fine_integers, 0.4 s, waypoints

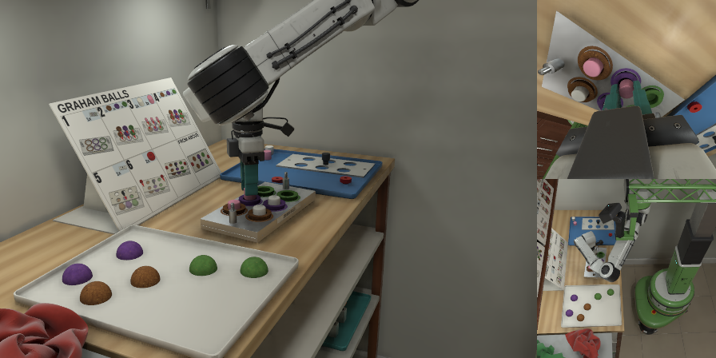R 617 -12 60, 0 0 -100, 63 -77 0, 25. Base. Camera 128 958 448, 39 -86 -32, -91 -41 -1
61722,-1227,6010,29552,10587,-46,2535,0,0,0

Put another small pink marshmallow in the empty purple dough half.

61738,-1039,4877,29524,10771,19,2237,9,4,1
